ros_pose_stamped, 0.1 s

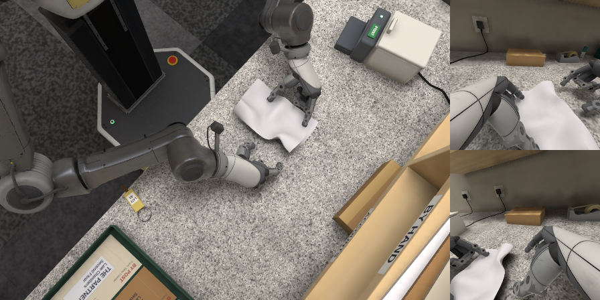R 565 -19 37, 1 67 -74, 100 1 2, 46, tips 12 8 134, 16 93 136, 7 47 80, -11 43 72. L 533 121 15, 5 -61 -79, -99 -12 3, 67, tips 9 8 133, 16 -105 136, 7 -47 80, -11 -44 71. Camera 623 -233 953, -15 17 -97, 75 66 -1
right_pose: {position: {x: 0.5647, y: -0.0190, z: 0.0371}, orientation: {x: -0.653, y: -0.666, z: -0.259, w: 0.249}}
right_gripper: {position: 0.0458}
right_thumb: {thumb_x: 0.0117, thumb_y: 0.0083, thumb_z: 0.1338}
right_index: {index_x: 0.0163, index_y: 0.0933, index_z: 0.1355}
right_middle: {middle_x: 0.0068, middle_y: 0.0473, middle_z: 0.0804}
right_ring: {ring_x: -0.0106, ring_y: 0.0434, ring_z: 0.0716}
left_pose: {position: {x: 0.5333, y: 0.1212, z: 0.0154}, orientation: {x: 0.711, y: -0.624, z: 0.234, w: 0.226}}
left_gripper: {position: 0.0673}
left_thumb: {thumb_x: 0.0091, thumb_y: 0.0077, thumb_z: 0.1329}
left_index: {index_x: 0.0165, index_y: -0.1047, index_z: 0.1363}
left_middle: {middle_x: 0.0070, middle_y: -0.0470, middle_z: 0.0805}
left_ring: {ring_x: -0.0109, ring_y: -0.0435, ring_z: 0.0713}

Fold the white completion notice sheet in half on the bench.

right_pose: {position: {x: 0.5650, y: -0.0189, z: 0.0368}, orientation: {x: -0.653, y: -0.666, z: -0.259, w: 0.250}}
right_gripper: {position: 0.0459}
right_thumb: {thumb_x: 0.0117, thumb_y: 0.0084, thumb_z: 0.1338}
right_index: {index_x: 0.0163, index_y: 0.0932, index_z: 0.1355}
right_middle: {middle_x: 0.0068, middle_y: 0.0473, middle_z: 0.0808}
right_ring: {ring_x: -0.0106, ring_y: 0.0434, ring_z: 0.0719}
left_pose: {position: {x: 0.5336, y: 0.1212, z: 0.0131}, orientation: {x: 0.711, y: -0.624, z: 0.235, w: 0.224}}
left_gripper: {position: 0.0522}
left_thumb: {thumb_x: 0.0098, thumb_y: 0.0053, thumb_z: 0.1337}
left_index: {index_x: 0.0165, index_y: -0.1022, index_z: 0.1366}
left_middle: {middle_x: 0.0066, middle_y: -0.0470, middle_z: 0.0803}
left_ring: {ring_x: -0.0109, ring_y: -0.0435, ring_z: 0.0707}
